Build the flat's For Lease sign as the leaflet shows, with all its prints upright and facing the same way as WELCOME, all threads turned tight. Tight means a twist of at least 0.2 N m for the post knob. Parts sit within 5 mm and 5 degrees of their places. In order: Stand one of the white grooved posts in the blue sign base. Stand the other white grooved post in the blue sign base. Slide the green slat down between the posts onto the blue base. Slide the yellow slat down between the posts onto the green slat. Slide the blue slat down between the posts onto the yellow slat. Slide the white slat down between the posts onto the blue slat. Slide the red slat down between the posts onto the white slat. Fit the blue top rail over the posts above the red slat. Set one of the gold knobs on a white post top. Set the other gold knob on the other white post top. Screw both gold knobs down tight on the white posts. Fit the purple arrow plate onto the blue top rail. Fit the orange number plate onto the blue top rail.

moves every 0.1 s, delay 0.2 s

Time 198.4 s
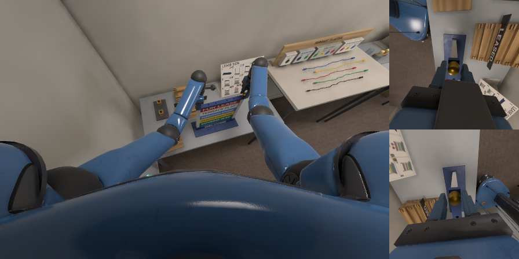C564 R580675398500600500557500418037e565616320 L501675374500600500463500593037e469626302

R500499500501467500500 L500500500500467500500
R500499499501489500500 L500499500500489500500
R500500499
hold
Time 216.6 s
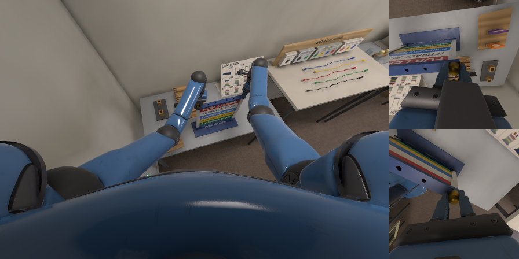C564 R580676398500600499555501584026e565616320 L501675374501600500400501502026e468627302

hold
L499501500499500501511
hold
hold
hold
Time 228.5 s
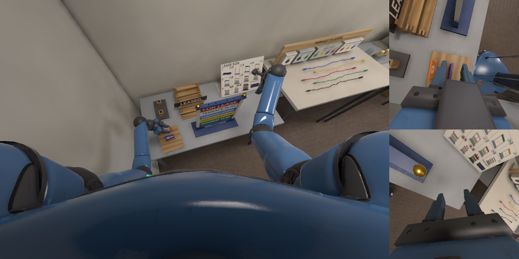C564 R601664402513591540542459581046e569630305 L450713350553582521537500407036e439650262

R500523499e500522499 L500523500e500521501
R500525501e500521499 L500526500e499520502
R500523501e500520499 L500523500e500520501
R500519500e500520500 L499518500e500520500
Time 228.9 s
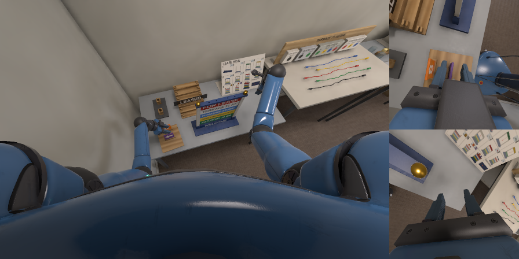C564 R601665402513591540542459581046e569630304 L450715350553582521537500407036e438649262

R500517499e500520500 L499517499e500520500
R500513499e500519501 L500514499e500520499
Re500512501 Le500513499
hold
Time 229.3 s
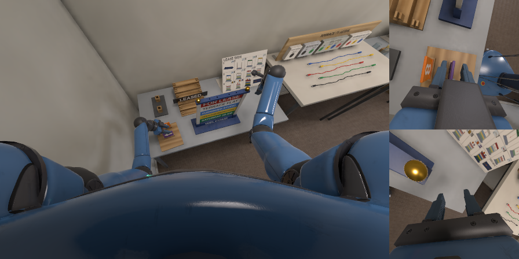C564 R601664402513591540542459581046e569630305 L449713350553582521537500407036e439650262

hold
hold
hold
L500508500
L499517500
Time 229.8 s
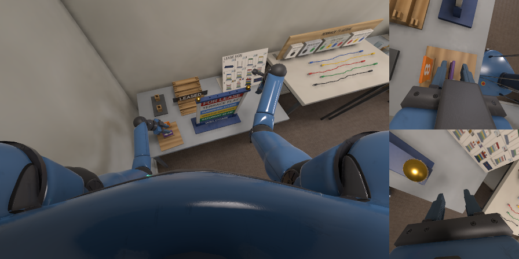C564 R601663402513591540542459581046e569630305 L449712350553582521537500407036e439650262

L499520499
L499520499
L499520500500500500500
L500518500
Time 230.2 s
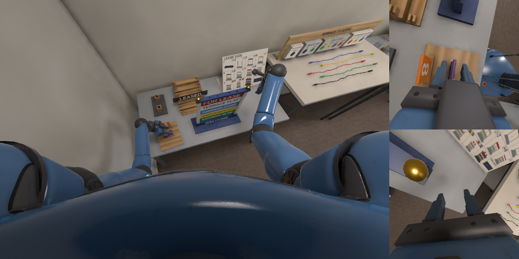C564 R601663402513591540542459581046e569630305 L449720350553582521537500407036e438649264

R500500500 L500516499
L500514499
L500508500
hold
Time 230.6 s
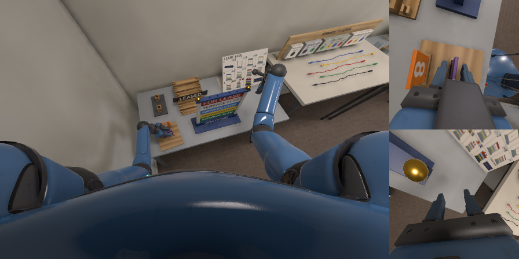C564 R601663402513591540542459581046e569630305 L449728350553582521537500407036e437648267

L500500500
hold
L500500500500500500464
hold
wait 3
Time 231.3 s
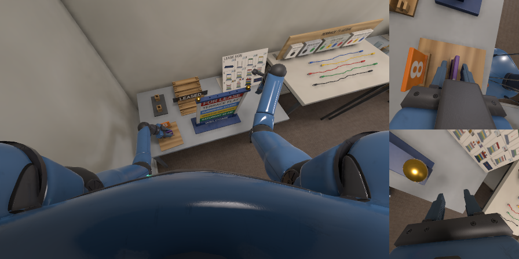C564 R601663402513591540542459581046e569630305 L449729350553582521537500407036e437648267

hold
hold
hold
L500498500
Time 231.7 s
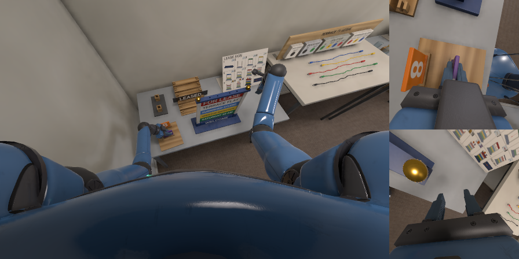C564 R601663402513591540542459581046e569630305 L449729350553582521537500407011e437648267

L500490500
L501480500
L506472505
L512467510
L521463518501500499500
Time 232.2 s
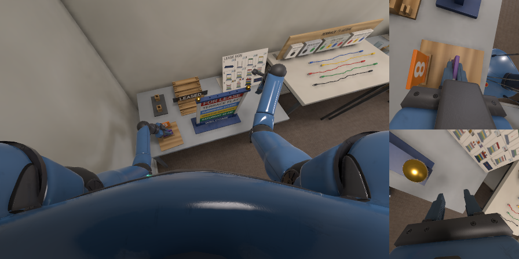C564 R601663402513591540542459581046e569630305 L450721351553582521537500407011e438649265

L529459526502500499500
L532457530503500500500
L533456530503500500500
L533456529503500499500
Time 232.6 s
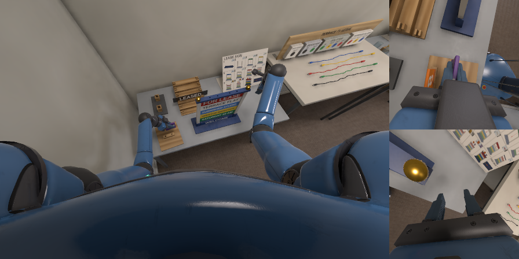C564 R601663402513591540542459581046e569630305 L460706360553582523537502407011e440648269

L532456529
L533456529502500499500
L534456529503500500500
L535457527502501500500
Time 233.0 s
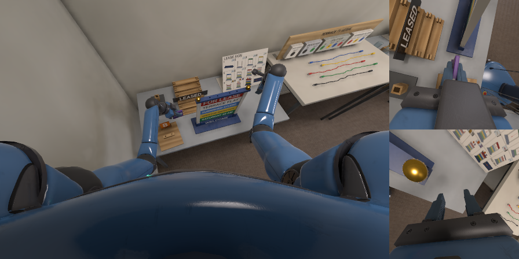C564 R601663402513591540542459581046e569630305 L474686373553580526537505407011e444644280

L537457526
L540458524
L542460521500501500500
L544461519500502500500
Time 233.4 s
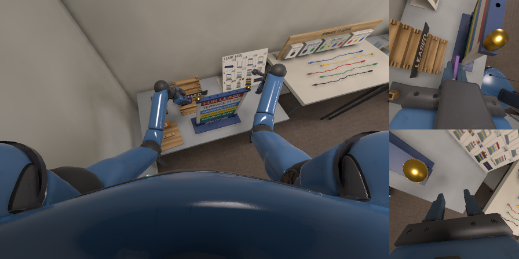C564 R601663402513591540542459581046e569630305 L490667386554580527537507407011e450637294

L545462517499502500500
L549466514499502500500
L553471510499502500500
L556478505498502499500
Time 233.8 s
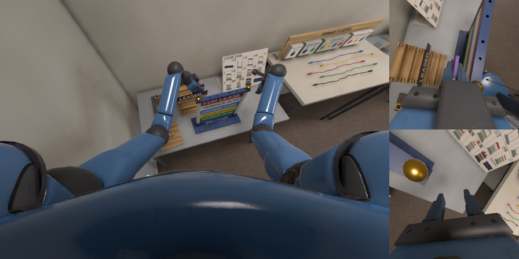C564 R601663402513591540542459581046e569630305 L510650394554580525534506406011e461625307

L559486501498502500500
L560495496498502500500
L559501491498501500500
L552506490498501500500
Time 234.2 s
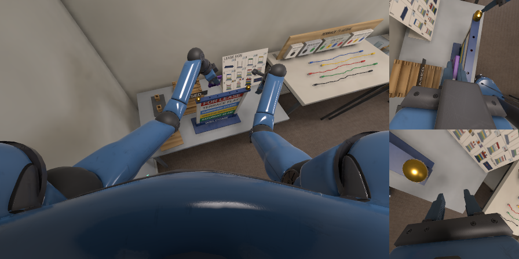C564 R601663402513591540542459581046e569630305 L536642396555581520531503405011e475611313

L542508491498501500500
L528509493
L515509496
L505506499
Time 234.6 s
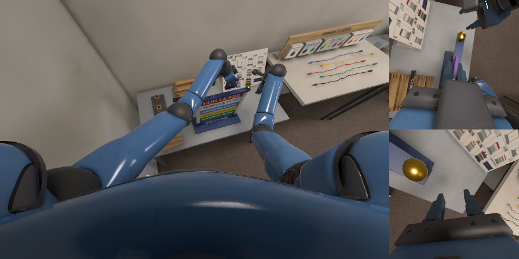C564 R601663402513591540542459581046e569630305 L558646392555582517529500404011e485602314

hold
hold
hold
hold
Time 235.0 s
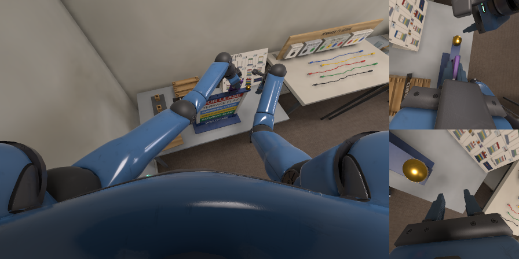C564 R601663402513591540542459581046e569630305 L560647392555582517529500404011e486601314

L500502500
L500504500
L500504499500501500500
L500504499
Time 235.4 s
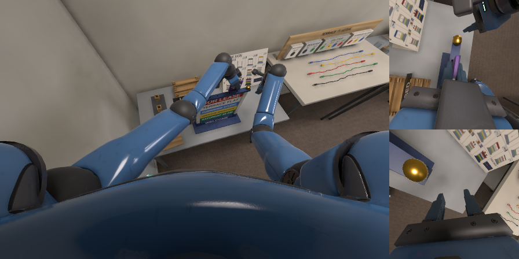C564 R601663402513591540542459581046e569630305 L560648392555582517529500404011e486601314

L500505500
L500505500
L500504500
L500505500
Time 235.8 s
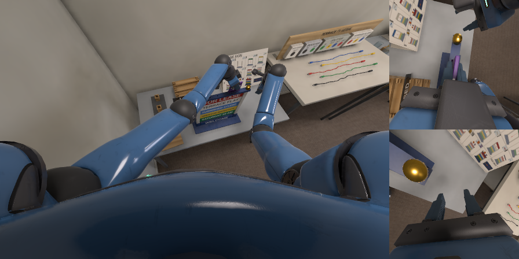C564 R601663402513591540542459581046e569630305 L560651392555582516529500404011e486600314

L500505500
L500504500
hold
hold
